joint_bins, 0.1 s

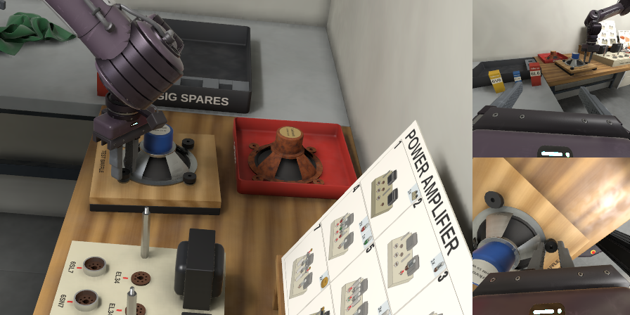R joints 24 47 -59 99 -70 -42 28, 345 -205 60, 0 0 -100, -100 -7 0, 25. L joints 12 68 -62 66 8 73 -139, 408 350 163, 38 -91 -15, -93 -37 -8, 110. Torso joints 903. Base. Camera -425 -1094 840, 66 53 -53, 67 -73 10

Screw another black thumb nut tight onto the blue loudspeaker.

122 125 137 127 125 124 170 38 128 128 128 128 128 128 128 255 128 128 128 128
